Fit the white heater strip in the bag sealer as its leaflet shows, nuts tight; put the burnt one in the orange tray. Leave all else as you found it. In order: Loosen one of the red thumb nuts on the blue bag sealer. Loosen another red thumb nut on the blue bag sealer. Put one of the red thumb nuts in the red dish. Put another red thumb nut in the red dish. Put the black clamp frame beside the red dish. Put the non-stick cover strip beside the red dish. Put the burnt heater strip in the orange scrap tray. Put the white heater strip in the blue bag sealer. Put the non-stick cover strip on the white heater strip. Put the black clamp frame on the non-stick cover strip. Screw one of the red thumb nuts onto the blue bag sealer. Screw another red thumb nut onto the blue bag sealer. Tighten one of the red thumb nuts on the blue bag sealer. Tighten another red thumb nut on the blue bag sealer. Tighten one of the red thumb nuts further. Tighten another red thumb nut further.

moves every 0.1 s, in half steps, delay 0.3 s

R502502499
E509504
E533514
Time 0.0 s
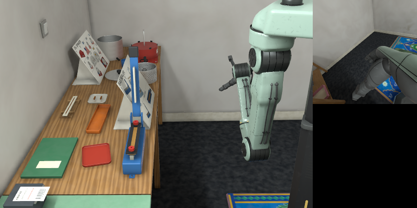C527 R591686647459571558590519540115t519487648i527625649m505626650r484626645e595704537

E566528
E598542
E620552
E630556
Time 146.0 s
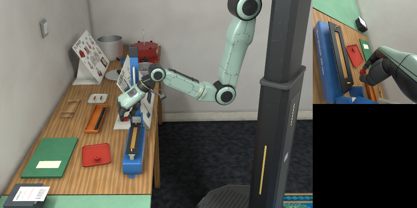C527 R460696600474592528419495442008t518537649i521575651m508554576r487552568e576677616

Rt502513497i502487496m500500499r500500499
R502504500t502509498i502490497
hold
Rt502511497
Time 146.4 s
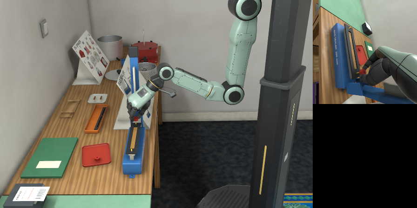C527 R468700603472592526424496435008t518537649i521575650m508554576r487552568e585678617

R503502496i501491497m500500501
R501506496498500500500
R501510496
R502512498
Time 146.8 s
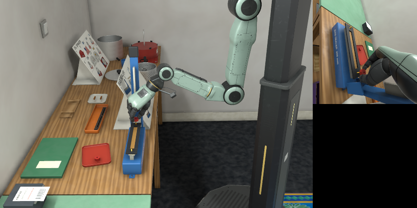C527 R468700603473593526424496435009t518536649i521575650m508554575r487552567e585678617

R502512498
R502512498
R502512498
hold
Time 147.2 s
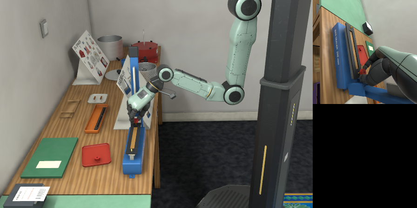C527 R468701602473593526424496435009t518537649i521576650m508554576r487552567e585678617

Ri501489497
Ri501490498
hold
R501504496500504500500i502489497
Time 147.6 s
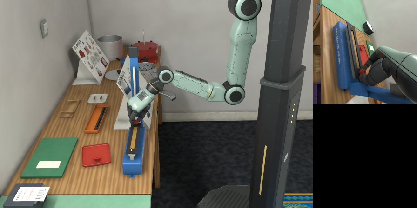C527 R468703603473593526424496435009t518536649i521575650m508554576r487552567e586678617

R501504496500514500500t502513497i502487496r500500501
R499504496500528500500t502516496i502486496
R499504496500544500500t503518495i502484495
R499502496502556500500t504520494i503483494
R496504497502560500500t505521494i503481494
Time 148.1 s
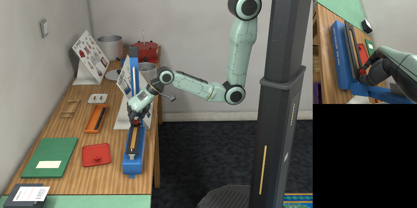C527 R468703602475593527419496441009t517536649i521575650m508554576r487552567e586678617

R496504497500562500500
R496502497500564500500
R496502497502564500500
R496502499502564498500
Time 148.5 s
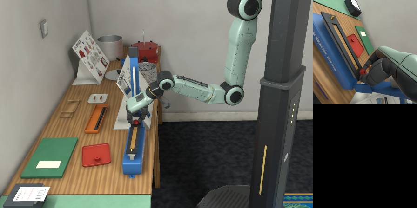C527 R468703602488593535402496479008t517537649i521574650m508554576r487552568e584678615

R496504499500564498500
R496504499500564498500
R498502502502560498500
R498502502502548498500
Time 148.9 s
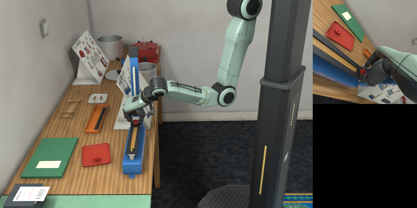C527 R467703602506593536404496527008t517537649i521575650m508554576r487552568e573676610

R500502500500532500500
R500498500500516500500
R502496500
Rt504518495i503483495
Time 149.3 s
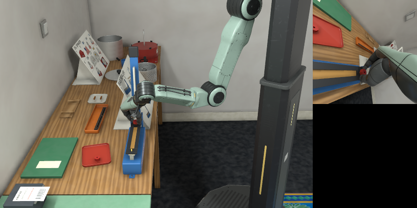C527 R467703603520593531422496562008t517537649i521575650m508554576r487552568e560672603

Rt503520494i503482494
Rt503521494i503481494
Ri503480493
Rt502515496i502486496
Rt501504499i501496499
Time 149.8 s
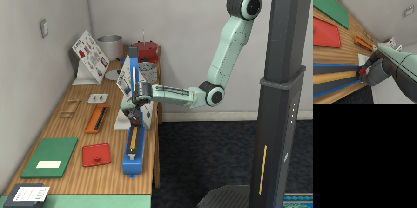C527 R467703603522593530425496566009t519537649i521575650m508554576r487552568e558671602

Rt500499500i500501500
hold
Rt500499500i500501500
Ri500501500
Rt500497500i499503500
Rt501494499i499506499m500500502r500498504
Rm500497505r500497507
Rt500497500m500499509r500497508
Rt500499500m500498509r500499507
Rt500501500m500500504r500500505
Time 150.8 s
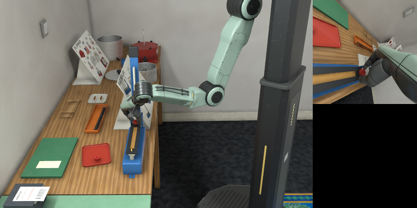C527 R467703603522593530425496566016t519532649i521579650m508554576r487551568e558671602

R502500498i499501501m500500503r500500503
R502492498m500500503
R498478498r500500501
R490458490498492502500m500501502
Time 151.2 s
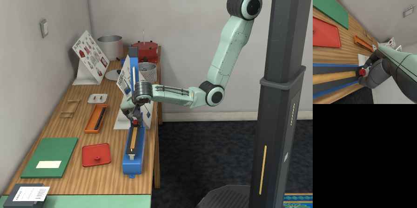C527 R467703603522593530425496566019t519529649i521582650m508551586r487549578e558671602

R476448477493482503500m500501501
R457478457487470504500
R440514442483460503500
R432534438481454505500
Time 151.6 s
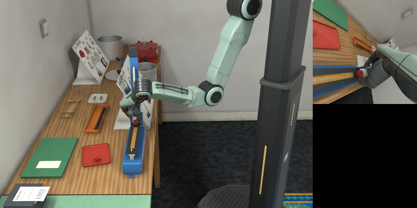C527 R466697602520593530423496564019t519529648i520583651m508551588r487549579e556670601

R432540438480452507500i500499499
R434542439478454508500
R434540439478454508500
R432542438478454508500
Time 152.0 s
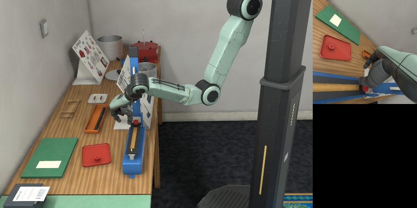C527 R451699589510597523407501536019t519529648i520583651m508552589r487549580e552668600

R432546440478454508500
R437554445480456508500
R448558454482464507500
R469548470487476506500
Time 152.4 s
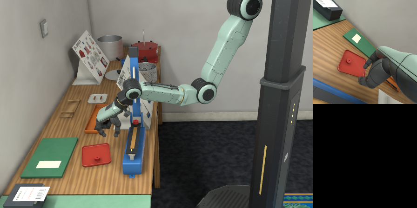C527 R437706576501599512400501506019t519529648i520582650m508552589r487549580e548666601

R488534488
R500520498495496503500
R504506501498498502500
hold
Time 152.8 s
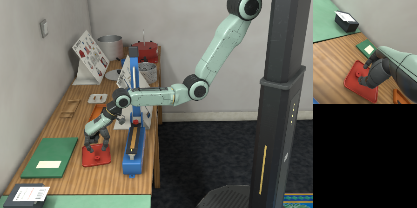C527 R425717566497600500402497479019t519530648i520582650m508552589r487549580e540662601

hold
R500512498
R498522498500502500500
R500530500
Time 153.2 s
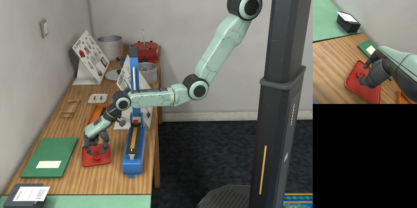C527 R425720566496600499403496477019t519530648i520582650m508552589r487549580e540662602

R500530500
R502524500
R502514498
R502508498
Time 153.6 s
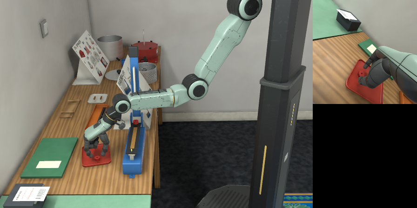C527 R424724565496600499403496478019t519530648i520582650m508552589r487549580e539662601

hold
hold
Rt500503500i500498500
Rt501506500i501495500
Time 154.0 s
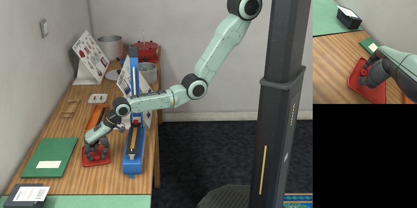C527 R424727565496600499403496478019t519529648i520582650m508552589r487549580e538661601

Rt500510500i501491500
Rt500511500i501489500
Rt500502500i500499500
Rt501508497i501493497m500500498r500500498
Rt502515495i502487495m500500496r500500496
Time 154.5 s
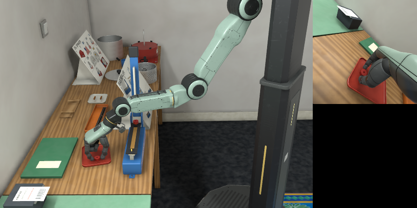C527 R424727565496600499402496478012t519534649i521578650m508552589r487549580e538661601

Rt502518494i503484494
R504496499t502518495i503484495m500500496r500500496
R504484499m500500496r500500497
R502474498m500500496r500500497
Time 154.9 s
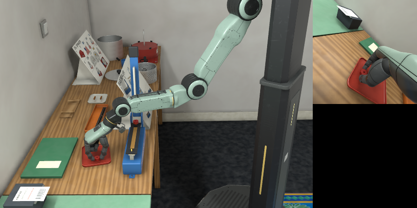C527 R424727565496600499402496478008t519536648i521575649m508552586r487549577e539661601

R502472498m500500496r500501497
R502478498
Rm500500496r500501497
hold
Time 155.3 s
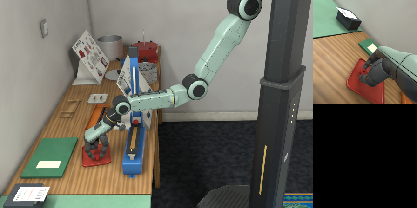C527 R424724565496600499402496478008t519537648i522575649m508552582r487549573e539662601

Rm500501497r500501497
R502500500
hold
hold
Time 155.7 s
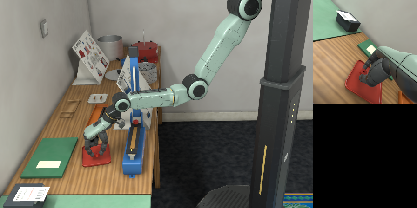C527 R424721565496600499403496478008t519537648i522575649m508552577r487550570e539662601

hold
R502498500
hold
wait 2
R504486499
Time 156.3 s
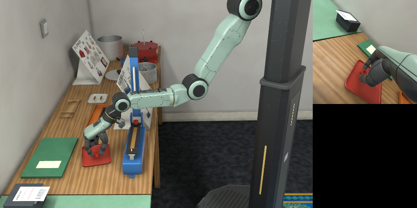C527 R424721566496600499403496478008t519537648i522575649m508553576r487551568e539662602

R509468496
R524446490502494500500
R544432482502486500500
R566438472500478500500
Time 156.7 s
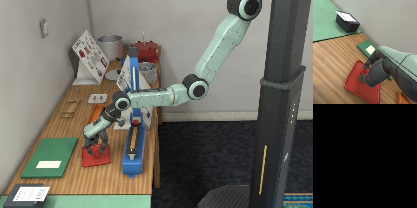C527 R425717565496600499403496478008t519537648i522575649m508553576r487551568e540662602

R584452467500472500500
R590460464500470498500
R593464462500468498500
R593466460500466498500t504517495m500501499r500501499
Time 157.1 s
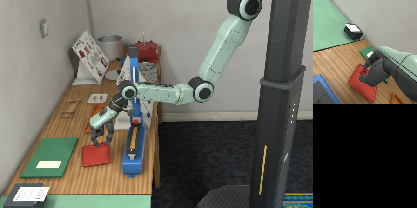C527 R435705561495600499406495466008t519537648i522575649m508553576r487551568e546666602

R591472462500468498500
R577494468501474496500
R559516477499480496500
R533524486498486498500
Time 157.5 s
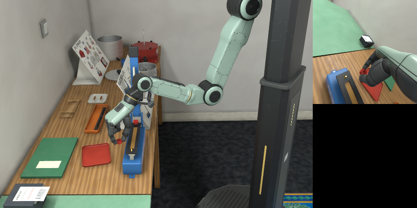C527 R455697553495600498417494445009t520537648i522575649m508554576r487551568e557671604

R513522494500492498500
R504512499500496498500
R502504498
hold
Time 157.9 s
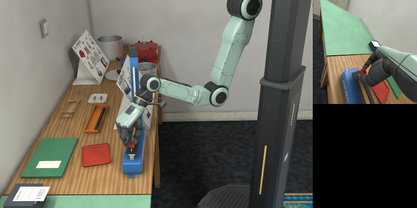C527 R465699549496600497425495434009t521537648i522575649m508554575r487552567e563673605

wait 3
R502502498
Rt501517495
R502502498
hold
R500502498
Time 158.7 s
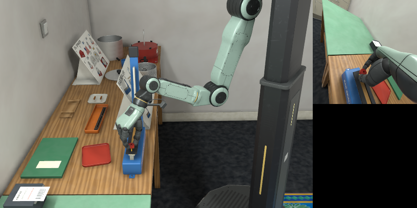C527 R466700549497600497425496434009t521537648i522575649m508554575r487552567e563673605

hold
R502502498
R502504500
R502506500
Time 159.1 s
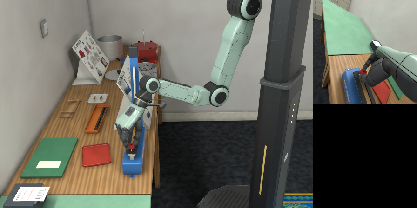C527 R465700549497600497425496434009t520537648i522575649m508554575r487552567e563673605

R502510500
R502512498
R502514498
R502512498
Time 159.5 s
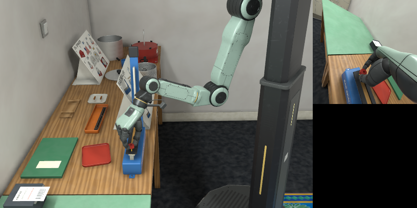C527 R465701549497600497425496434009t520537648i522575649m508554575r487552567e563673605

hold
hold
R500504498500514500500
R500504498500532500500
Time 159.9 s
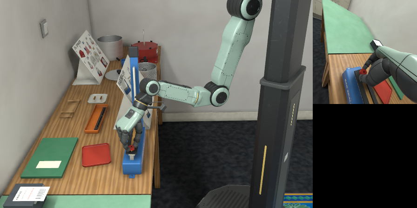C527 R465703549497600497425496434009t520537648i522575649m508554575r487552567e564674606

R502504498500548500500
R503504496500558502500
R503504496502562502500
R503504496502564500500
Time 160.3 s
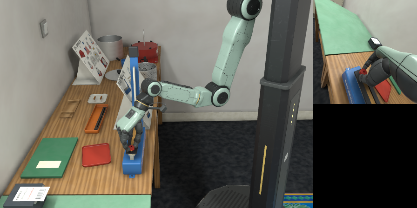C527 R465703549497600497418496443009t520537648i522575649m508554575r487552567e565674605

R501504496500566500500
R500504498500568500500
R500504498502570500500
R501504496502574500500t504517495
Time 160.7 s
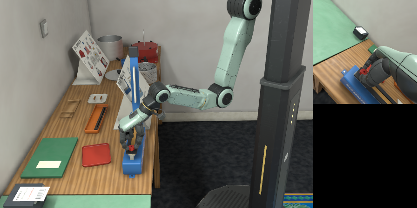C527 R466703549496600499401496485009t519537648i522575649m508554575r487552567e568674602

R501504496502578500500
R500504498502578498500
R500502498502574498500
R501502496502560500500
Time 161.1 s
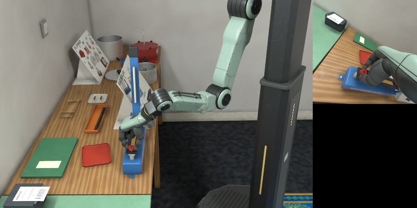C527 R466703549495600501407496537009t519537648i522575649m508554575r487552567e563671593

R500502498502542500500
R500498498500522498500
R500496498500508498500
R500496498500502500500
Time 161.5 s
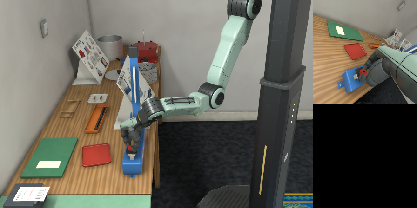C527 R466703549497600503439495579009t519537648i522575649m508554575r487552567e554664582

Rt505517495
hold
hold
Rt502509498i500492498
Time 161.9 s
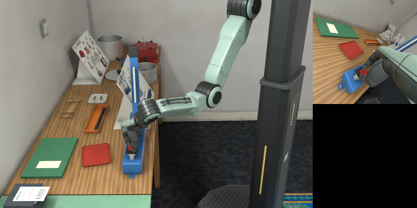C527 R466703549498600504447496585009t519537648i522575649m508554575r487552567e551661579

Rt499500500i500499500
Ri500501500
Rt500499500
R502500498i500500499
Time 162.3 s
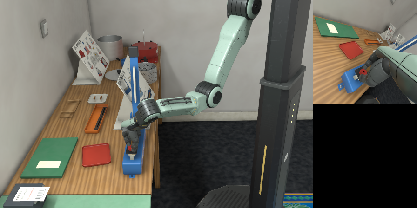C527 R466703549498600504447496585009t520537648i521575650m508554575r487552567e551661579

Rt500499500i500501500
Rt501496500i500504500
hold
Rm500499502r500499502
Rt500498500i499501500m500499507r500498506
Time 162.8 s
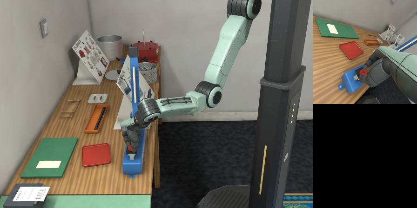C527 R465703549497600503447496585013t519534648i521578650m508554575r487552567e551661579

R502494500i499501500
R502482500m500500507r500499507
R502472498r500499506
R502470498r500499506
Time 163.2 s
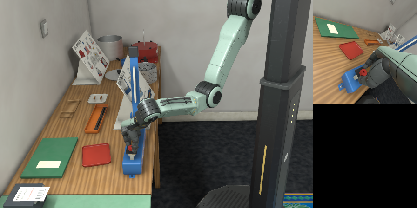C527 R465703549498600503447496585017t519531648i521581650m508553578r487551569e551661579

R502476498m499500503
Ri499501500
Rm500500503
Rm500500502
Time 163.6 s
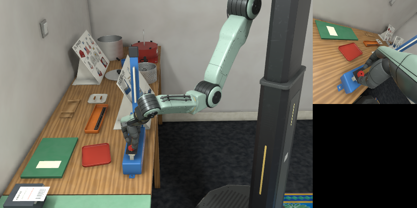C527 R466697549497600503447496585018t519530648i520582650m509553584r487549578e551661579

Rm500500502
Rt505502501i500504501m500500502
Rt533515498i499525500m499499517r500499508
Rt557539483i502557490m497533554r498510540
R502500500t557561463i508574473m495595554r494559563
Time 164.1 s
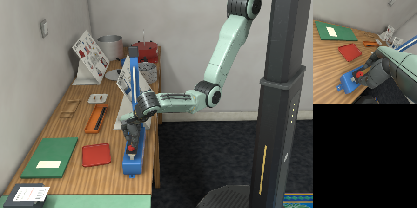C527 R466696549498600503447496585019t519530648i520583650m508553588r487549579e550660578

Rt527572449i511557471m497621521r491612538
Rt494559455i510530479m501600479r493614496
Rt484535473i508510491
Rt491510493i503499502m502513488
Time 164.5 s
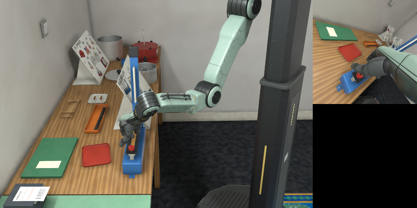C527 R465696549498600504447496585035t583576626i524650635m504611652r483577637e550660578

Rt498492506i495473521m499477516r500495504
R502502498t492474515i489434533m499418525r503442526
Rt479459514i491406524m501381488r507391503
Rt464448502i497419507m503403452r508392457
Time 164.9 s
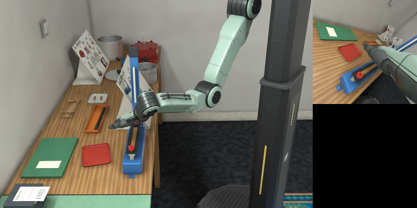C527 R466695549497600504447496585034t573622590i533667621m506682624r478672619e550660578

Rt466456493i501453497m503451443r506436442
Rt475470492i501483496r502482461
Rt490489496i500495499m501497489
Rt497498498r500499493
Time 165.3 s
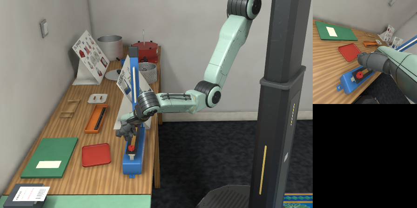C527 R466696549498600503447496585000t553583605i522576653m506564622r484565624e550660578

R504500509502500502500t498498498i500497499m500500499r500501494
R508498524507498503500i500498499
R513502549515496509500i500498499
R520508579522496514500
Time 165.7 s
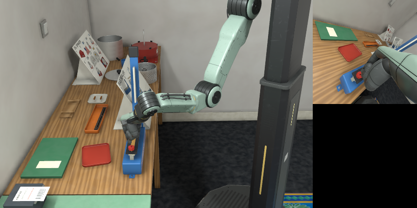C527 R466696549498600503447496585000t530555598i523560650m508552590r486548584e550660578

R526514599527496517500i500498500
R527512605529496520500
R527508607529498520500i500499500
R529502607531502520500i500501500
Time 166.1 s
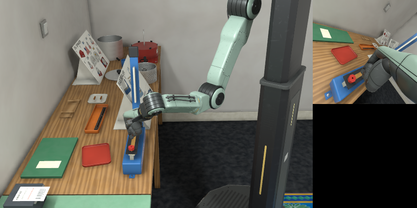C527 R468696563489598516446481582000t527553596i523558649m508552590r486549580e560668588

R529500607531504520500
R525504606529506520500
R519518585524506515500i500502501
R509538549513504508500
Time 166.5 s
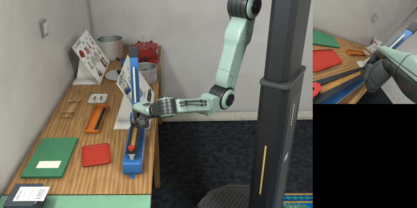C527 R473697585477592533449460576000t527553596i523557649m508552590r486549580e570674599

R503544519506502503500
R499530504504504501500i500501500
R500516500502504500500
hold
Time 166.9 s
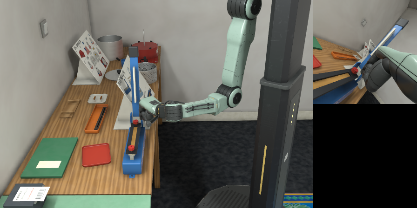C527 R476701604470583548456444570000t527552597i524557649m508552590r486549580e580677608

Ri499502501
hold
Ri499501500
R496500489
